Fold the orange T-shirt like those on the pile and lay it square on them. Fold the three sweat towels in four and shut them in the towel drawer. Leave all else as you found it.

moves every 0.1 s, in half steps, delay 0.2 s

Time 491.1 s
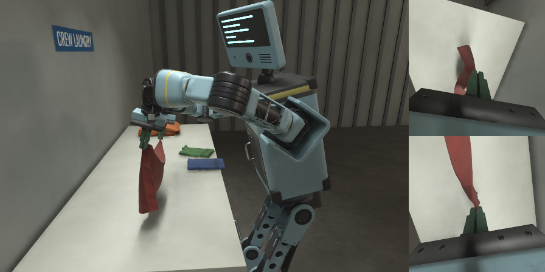C518 R442605582479595477403477494003e497586646 L445585479472596508404472499003e517531422

R494454506511504504500e488448498 L506524487
R497470503508502503500e494464498 L505518491503496499500
R499484502e498480499
hold
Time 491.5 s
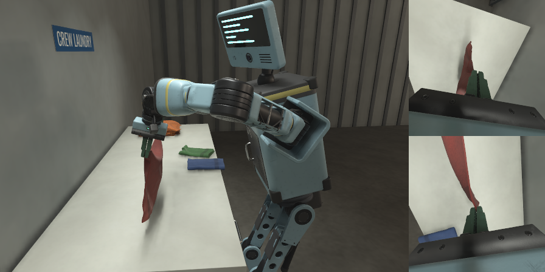C518 R440594583476596487403475494003e494575645 L447592476473596509404474495003e518534419

hold
hold
hold
hold
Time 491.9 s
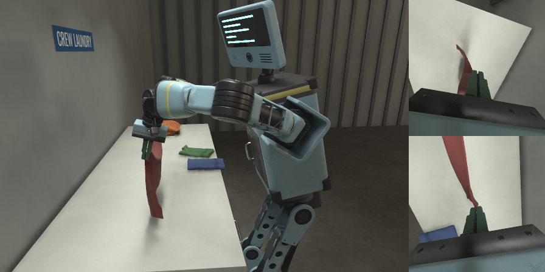C518 R440592583475596488404474494003e494574645 L447592476474596509404474494003e518534419

hold
hold
hold
hold
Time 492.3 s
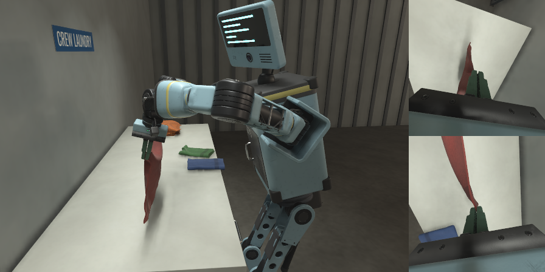C518 R440592583475596488404474494003e494574645 L447592476474596509404474494003e518534419

hold
hold
hold
hold
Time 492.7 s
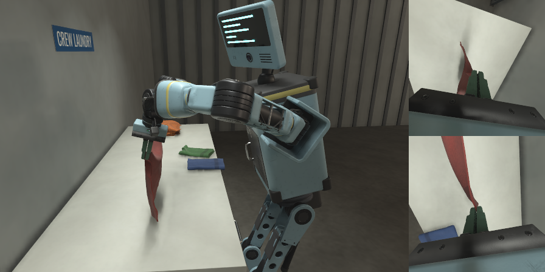C518 R440592583475596488404474494003e495574645 L447592476474596509404474494003e518534419

hold
hold
hold
hold
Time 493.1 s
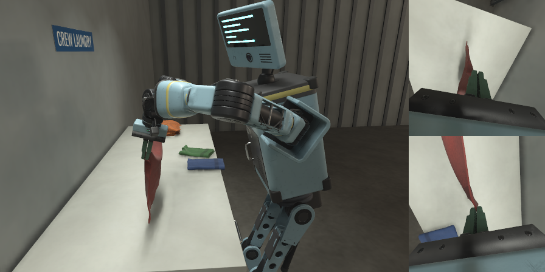C518 R440592583475596488404474494003e495574645 L447592476474596509404474494003e518534419

hold
hold
hold
hold
